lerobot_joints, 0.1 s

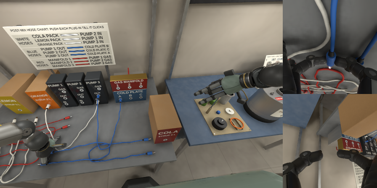R joints 96 99 -88 124 -56 9 -5, 491 -388 329, 54 38 -75, -57 82 0, 25, tips 0 -22 129, 23 102 130, 0 21 130, -23 101 131. L joints 77 70 -119 105 -58 -32 125, 391 494 7, 8 32 -94, -100 0 -9, 11, tips 0 17 129, 23 -91 139, 0 -12 130, -23 -82 143. Torso joints 812. Base. Camera 131 -10 737, 66 -9 -74, -13 -99 0
{"right_j1.pos": 95.7, "right_j2.pos": 98.6, "right_j3.pos": -87.5, "right_j4.pos": 123.7, "right_j5.pos": -55.9, "right_j6.pos": 9.4, "right_j7.pos": -5.4, "right_grip.pos": 20, "right_thumb_x.pos": 0.0, "right_thumb_y.pos": -22.3, "right_thumb_z.pos": 128.8, "right_index_x.pos": 23.0, "right_index_y.pos": 101.6, "right_index_z.pos": 130.1, "right_middle_x.pos": 0.0, "right_middle_y.pos": 20.8, "right_middle_z.pos": 130.5, "right_ring_x.pos": -23.0, "right_ring_y.pos": 100.7, "right_ring_z.pos": 130.9, "left_j1.pos": 77.3, "left_j2.pos": 70.3, "left_j3.pos": -118.7, "left_j4.pos": 105.0, "left_j5.pos": -57.5, "left_j6.pos": -32.3, "left_j7.pos": 124.5, "left_grip.pos": 9, "left_thumb_x.pos": 0.0, "left_thumb_y.pos": 16.9, "left_thumb_z.pos": 128.9, "left_index_x.pos": 23.0, "left_index_y.pos": -90.9, "left_index_z.pos": 138.7, "left_middle_x.pos": 0.0, "left_middle_y.pos": -12.3, "left_middle_z.pos": 130.3, "left_ring_x.pos": -23.0, "left_ring_y.pos": -82.4, "left_ring_z.pos": 143.0, "t1.pos": 812.3, "forward.pos": 0.0, "left.pos": 0.0, "turn_left.pos": 0.0}

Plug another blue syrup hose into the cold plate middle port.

{"right_j1.pos": 95.7, "right_j2.pos": 98.5, "right_j3.pos": -87.6, "right_j4.pos": 123.6, "right_j5.pos": -55.9, "right_j6.pos": 9.4, "right_j7.pos": -5.4, "right_grip.pos": 20, "right_thumb_x.pos": 0.0, "right_thumb_y.pos": -22.1, "right_thumb_z.pos": 128.8, "right_index_x.pos": 23.0, "right_index_y.pos": 103.3, "right_index_z.pos": 128.5, "right_middle_x.pos": 0.0, "right_middle_y.pos": 20.5, "right_middle_z.pos": 131.2, "right_ring_x.pos": -23.0, "right_ring_y.pos": 102.9, "right_ring_z.pos": 129.4, "left_j1.pos": 76.4, "left_j2.pos": 72.0, "left_j3.pos": -119.0, "left_j4.pos": 106.2, "left_j5.pos": -56.5, "left_j6.pos": -33.2, "left_j7.pos": 123.6, "left_grip.pos": 0, "left_thumb_x.pos": 0.0, "left_thumb_y.pos": 11.8, "left_thumb_z.pos": 126.5, "left_index_x.pos": 23.0, "left_index_y.pos": -88.9, "left_index_z.pos": 140.0, "left_middle_x.pos": 0.0, "left_middle_y.pos": -4.1, "left_middle_z.pos": 126.1, "left_ring_x.pos": -23.0, "left_ring_y.pos": -78.6, "left_ring_z.pos": 145.0, "t1.pos": 812.4, "forward.pos": 0.0, "left.pos": -0.1, "turn_left.pos": 0.0}
